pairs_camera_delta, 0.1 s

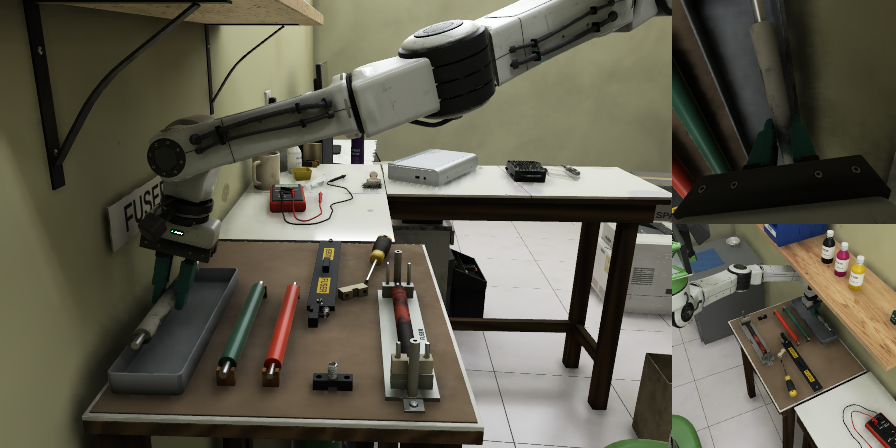R -237 103 802, -25 92 30, -97 -25 -4, 22. Base. Camera 398, 0 -95 -31

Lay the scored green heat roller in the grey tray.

position x=+1 y=+9 z=+3 grip=-22 | base forward=+0 left=+0 turn_left=+0.0
